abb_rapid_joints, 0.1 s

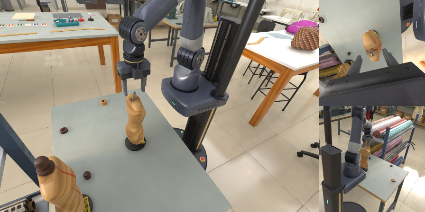R joints -18 17 102 0 61 -73, 400 113 1077, -1 0 -100, -100 -2 1, 63. Torso joints 580. Base. Camera 576 607 1448, -40 -65 -65, -89 45 9
MoveAbsJ [-18.2,17.5,101.9,0.0,60.9,-73.0], vmax, fine, tool0;
g_MoveTo 63.3;
Set_torso [580.1];
Set_base [0.0,0.0,0.0];

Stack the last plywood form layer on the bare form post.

MoveAbsJ [-18.3,16.0,100.3,0.0,64.1,-73.0], vmax, fine, tool0;
Set_base [0.0,-0.2,0.0];
